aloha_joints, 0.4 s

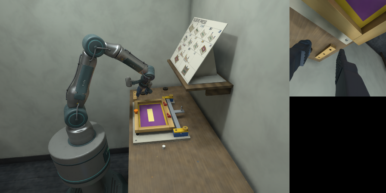R joints -21 20 111 37 63 -116, 407 287 893, -32 46 -83, -89 -45 9, 58. Torso joints 23. Base. Camera 404 -854 1491, 4 88 -48, 100 -7 -6
[-0.361, 0.350, 1.938, 0.654, 1.108, -2.024, 0.65, 0.023, 0.000, 0.000, 0.000]

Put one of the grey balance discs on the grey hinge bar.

[-0.526, 0.536, 1.728, 0.715, 1.074, -1.938, 0.65, 0.023, 0.000, 0.000, 0.000]
